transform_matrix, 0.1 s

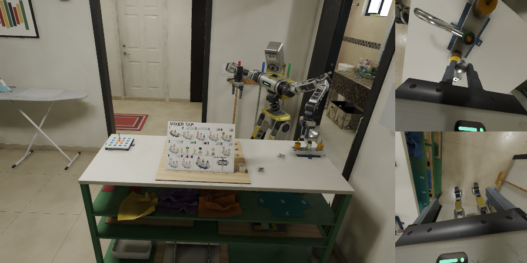R 403 10 263, 0 0 -100, 0 -100 0, 110. L 206 625 152, 0 0 -100, 13 99 0, 27. Base. Camera 1471 1810 927, -34 -83 -44, -93 36 3
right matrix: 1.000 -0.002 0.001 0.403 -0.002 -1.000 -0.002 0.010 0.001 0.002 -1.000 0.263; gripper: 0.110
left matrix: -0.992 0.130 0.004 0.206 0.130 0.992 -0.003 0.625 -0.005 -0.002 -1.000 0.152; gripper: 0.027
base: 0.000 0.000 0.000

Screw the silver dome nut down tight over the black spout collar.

right matrix: 1.000 -0.002 0.000 0.404 -0.002 -1.000 0.000 0.009 0.000 0.000 -1.000 0.263
left matrix: -0.991 0.130 0.000 0.208 0.130 0.991 -0.001 0.624 0.000 -0.002 -1.000 0.152; gripper: 0.015
base: -0.024 -0.001 0.056
